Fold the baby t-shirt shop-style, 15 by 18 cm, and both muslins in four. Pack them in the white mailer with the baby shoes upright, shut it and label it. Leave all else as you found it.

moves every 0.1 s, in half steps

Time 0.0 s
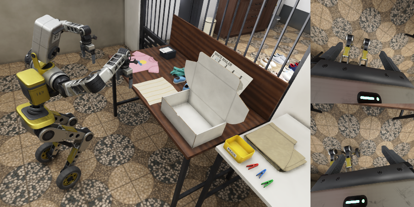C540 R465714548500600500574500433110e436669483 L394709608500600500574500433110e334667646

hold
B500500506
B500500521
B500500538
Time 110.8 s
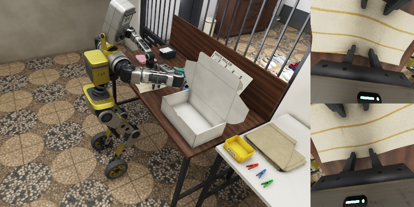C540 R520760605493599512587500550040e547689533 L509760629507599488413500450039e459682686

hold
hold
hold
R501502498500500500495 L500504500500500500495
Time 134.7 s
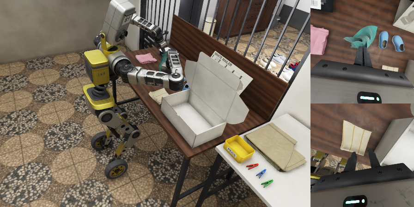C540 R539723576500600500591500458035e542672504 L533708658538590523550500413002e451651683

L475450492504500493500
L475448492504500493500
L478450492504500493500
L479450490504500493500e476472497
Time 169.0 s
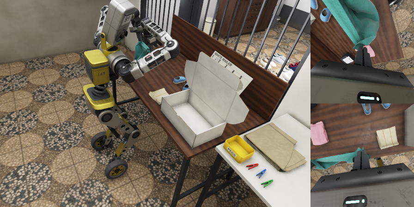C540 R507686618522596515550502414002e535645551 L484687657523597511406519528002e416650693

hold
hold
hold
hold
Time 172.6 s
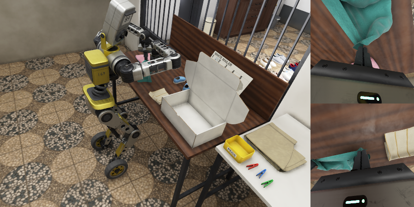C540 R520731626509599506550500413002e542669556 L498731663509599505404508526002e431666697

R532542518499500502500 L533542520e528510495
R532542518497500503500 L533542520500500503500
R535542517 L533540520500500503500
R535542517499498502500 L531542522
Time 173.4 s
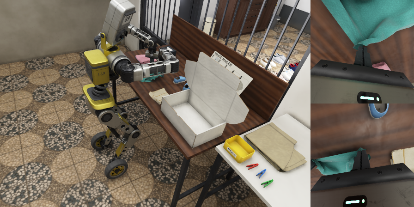C540 R534748634506600504550500413002e541680561 L512748671506600503404505526002e443673694

R531536516496500505500e490516521 L530534518499500504500
R531534516496500505500 L528532519499498504500
R529534515496500505500 L528532519498498506500e534518485
R529532515496500505500 L531532519498500506500e537518482
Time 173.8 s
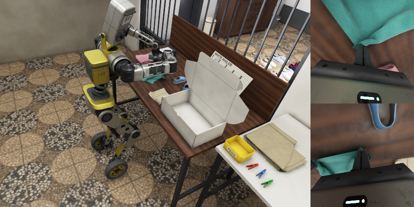C540 R540755637502600501550500413002e539684566 L518755675502600500403502526002e449678691

R528532514496498505500 L527532518499500504500e530518484
R518522507 L515522513
hold
hold
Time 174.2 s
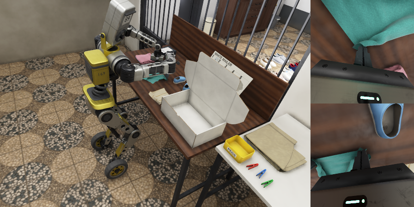C540 R542758639500600500550500413002e537687569 L521758676500600499404501526002e453680689

L500504503
hold
R503502497500500500510 L500504503502498501510
R504504495500500500507 L499504504502498501507
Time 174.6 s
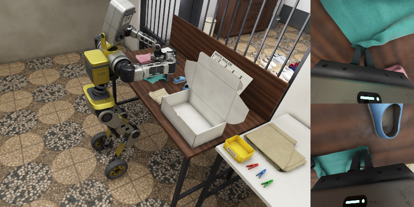C540 R543758639500600501550500413012e537687568 L521758677500600500403500526012e454680689

R505506494499500502503 L499504504500500500503
R504504495 L497504503
R504502495500500500510 L499504502500500500515
R502504494 L499504502
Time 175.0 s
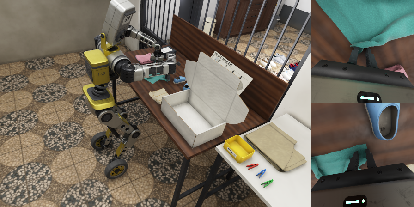C540 R544759638500600500550500413022e537688568 L521759677500600500403500526023e453681689

R504504493498500499508 L500504503500500500507
R502504494 L499504504
R501492496500500500500 L496492505500498500500
R501472496 L496472505500494500500
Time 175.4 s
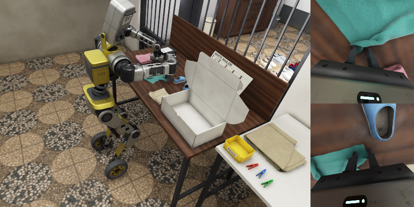C540 R544758636500600500550500413030e538688567 L520758678500600500403500525030e453681690

R498456496500500500504 L496456507500490500504
R498452496 L496452507500488500500
R495456496500498500505 L493456505500484500505
R487464494500494500500 L484464500500474500500
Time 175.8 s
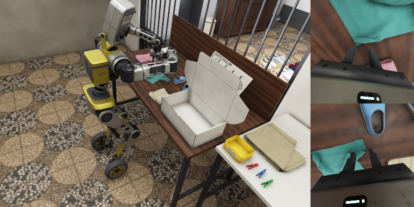C540 R543748635500600500551500414039e539683565 L519748680500600500401500514039e450676691

R481470491500492500504 L479470497500466500504e479478509
R481472491500492500500 L477472496500462500500e481476507
R480472493500490500505 L478472494499462502505e482478506
R478472492500490500500 L478472494499464502500
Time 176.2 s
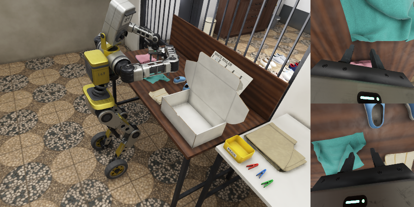C540 R539742634500600500557500418048e540679562 L514742678500600500401500485048e445672693

R479472490500492500504 L477472496500464500505
R481472491500492500500 L477472496500464500500
R480472493499490502505 L478472494500464500504
R480472493499490502500 L478472494500464500500
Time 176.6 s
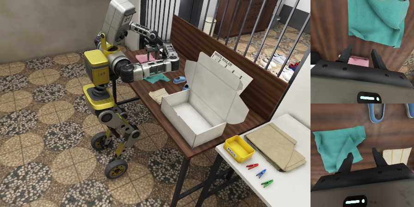C540 R534736632500600500563500422057e541676560 L509736677501600500409500459057e440668694

R481472491500492500505e501478493 L477470496500464500505
R481472491500492500500 L476472495499464502500
R481472491500490500504 L477472493499464502504
R478472492500490500500 L478472494502464501500
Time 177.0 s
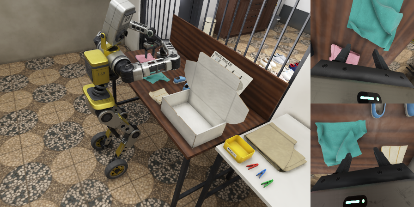C540 R530729630500600500568500426066e541672559 L504729676500600500424500435066e435665695

R478472492500492500505 L477472496502464501505
R481472491500492500500 L477472496500464500500e479482500
R481472491499490502504 L478472494500464500505e479482500
R481472491499490502500 L478472494499464502500e477486502
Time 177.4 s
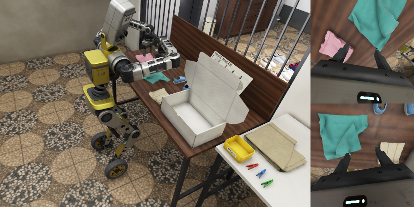C540 R526724628500600500572500431075e541669558 L499724675500600501441500419076e430662696

R480472493500492500505 L477472496499464502504e477488502
R480472493500492500500 L477472496500462500500e477490502
R484478494500492500500 L483478496500470500500e482490500
R493488496 L491488498500486500500
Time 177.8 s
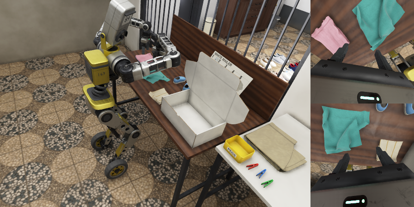C540 R522718626500600500577500436080e541666557 L494718674500600500466500406080e426660696

hold
hold
hold
R493526499500500500484 L520526504500488500484
R487552497500500500468 L543552508500476500468
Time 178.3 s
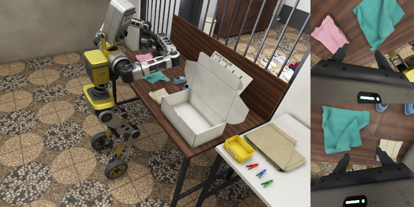C540 R521720626500600500577500436066e541667557 L496720674500600500469500405069e427660696

R485562495e504524501 L552562510499474502500
R485560495500500500484e503522503 L550560512500474500484
R485558495e503524503 L550558512501472498500
R485558495500500500484 L552558510501472498484
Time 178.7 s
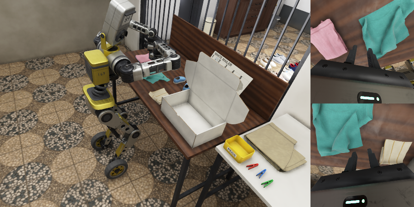C540 R518733625500600500577500436032e542672558 L507733677500600500489500401032e439664694

R485558495 L552560510500472500500
R485558495500500500484 L550560512500472500484
R484560497 L550558512501474498500
R485554495 L547554509501476498500
